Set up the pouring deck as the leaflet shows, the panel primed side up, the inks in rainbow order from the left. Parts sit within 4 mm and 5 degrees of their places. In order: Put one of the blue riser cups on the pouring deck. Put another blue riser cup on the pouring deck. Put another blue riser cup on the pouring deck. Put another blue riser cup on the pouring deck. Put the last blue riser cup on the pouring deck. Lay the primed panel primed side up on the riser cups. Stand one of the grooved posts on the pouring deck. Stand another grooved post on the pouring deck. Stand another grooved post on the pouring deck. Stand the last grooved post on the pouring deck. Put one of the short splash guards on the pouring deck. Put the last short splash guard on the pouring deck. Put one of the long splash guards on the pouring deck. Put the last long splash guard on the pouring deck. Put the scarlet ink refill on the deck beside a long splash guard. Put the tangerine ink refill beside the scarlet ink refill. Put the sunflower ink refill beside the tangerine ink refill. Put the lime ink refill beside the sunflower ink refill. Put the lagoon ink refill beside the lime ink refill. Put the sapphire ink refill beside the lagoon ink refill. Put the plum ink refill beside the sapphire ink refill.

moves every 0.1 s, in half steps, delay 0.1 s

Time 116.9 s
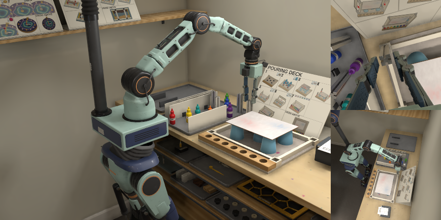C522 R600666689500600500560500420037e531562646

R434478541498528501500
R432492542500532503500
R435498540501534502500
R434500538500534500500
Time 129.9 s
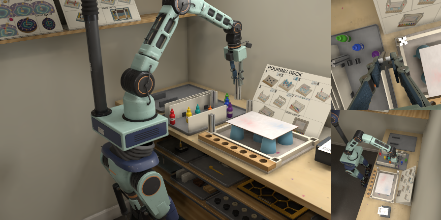C522 R587645692514598512562500422024e510541639

R505500392
R508500392
R512500395
R515500392
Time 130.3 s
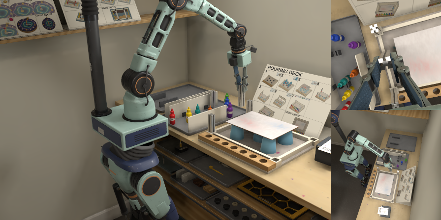C522 R587646668514598512562500422024e507535628

R517500391
R517500391
R518500393
R519500394
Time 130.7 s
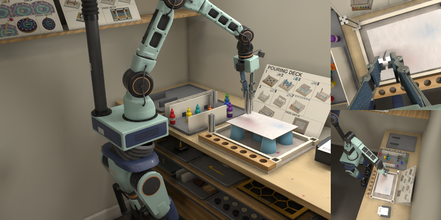C522 R591646644513598512562501422024e507533619

R519500394
R521500390497502500500
R522500395
R520500396
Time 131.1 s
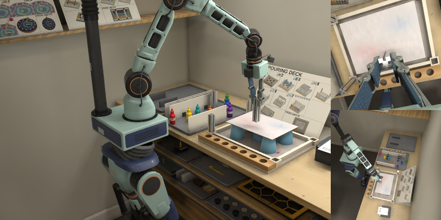C522 R595646621513598511562501421024e509534612

R520502391
R520508391
R521518393
R520528396
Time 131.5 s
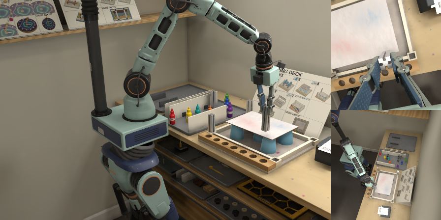C522 R599646598513598511561500421024e514536604

R519546407
R514566428
R510570456
R503560480
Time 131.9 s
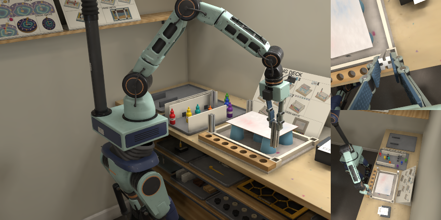C522 R603656577513599511561501421024e523543596

R499536496
R498514501
hold
hold
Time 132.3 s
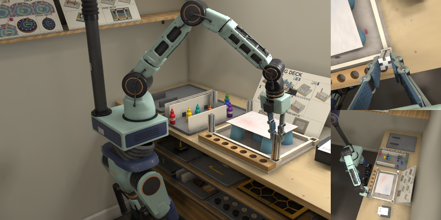C522 R604665575514599511561500421024e526546593

hold
R500500500
R500504500
R500508500
R500510500
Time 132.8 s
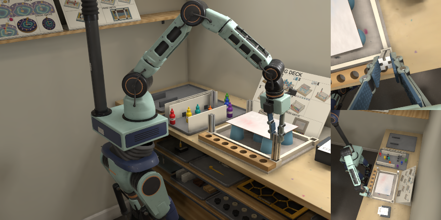C522 R604666575514599510561500421024e527546593

R500510500
R500512500
R500512500
R500512500
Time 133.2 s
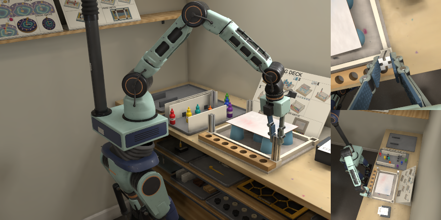C522 R604668575514598511561500421024e528547593

R500510500
R500510500
R500510500
R500512500
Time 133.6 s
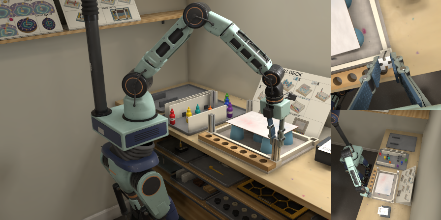C522 R604671575514599511561500421024e529548593

R500510500
R500508500
R499506498
hold
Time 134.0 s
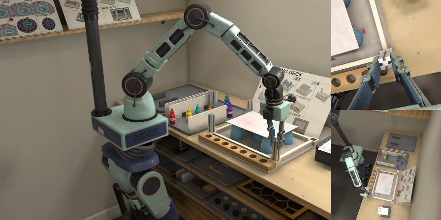C522 R604672575514598511561500421024e529549592

hold
R500500500
hold
hold
hold
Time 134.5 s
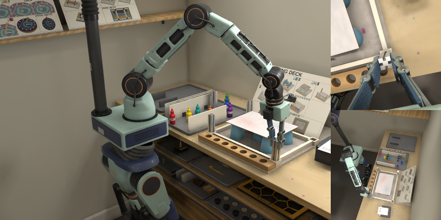C522 R604672575514598511561500421024e529549592

hold
hold
R500500500500500500512
hold
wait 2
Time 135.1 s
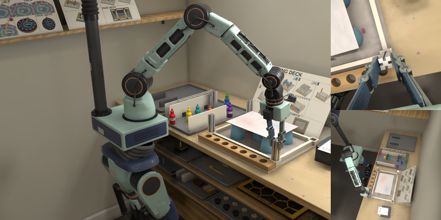C522 R604672575514598511561500421035e529549592

hold
hold
R500486500
R500460500
R490444517
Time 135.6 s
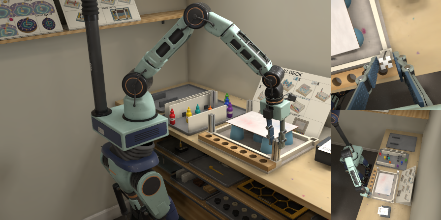C522 R604670575514598511561500421036e529549592

R475446551
R464460579
R457476594
R455488598
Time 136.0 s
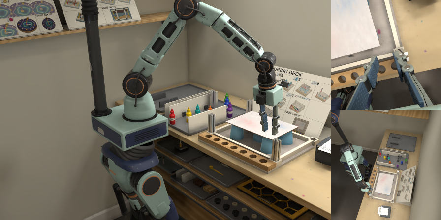C522 R598660587514598510561499421036e520541598

R454496596
R454498596503494500500
R455500598503488498500
R457500596505482496500
